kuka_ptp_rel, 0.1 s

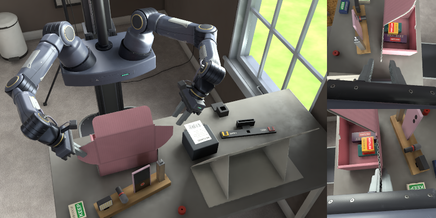R joints 33 85 100 49 99 -97 -72, 641 -203 177, 0 53 -85, 100 0 0, 2. L joints 29 71 80 52 122 -88 -69, 637 164 241, 2 -55 -84, -100 0 -3, 34. Torso joints 548. Base. Camera 1434 -157 1179, -66 22 -72, 31 95 1

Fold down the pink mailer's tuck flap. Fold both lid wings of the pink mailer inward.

R: GRIP(0.0)
L: PTP_REL {A1 -0.15, A2 0.48, A3 -0.26, A4 -0.14, A5 -0.22, A6 0.26, A7 -0.04}
